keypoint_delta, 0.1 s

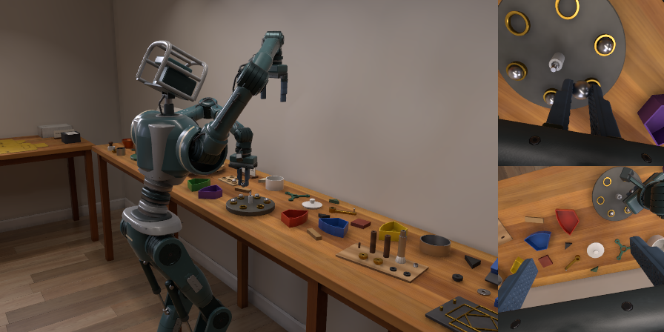R 91 181 1739, 0 100 0, -58 0 81, 110. L -21 562 1891, 0 100 1, -91 -1 41, 20. Base. Camera 1530, 0 25 97, 100 0 0

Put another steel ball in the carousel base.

R500500500 L502505439519500490482500506 B500500500
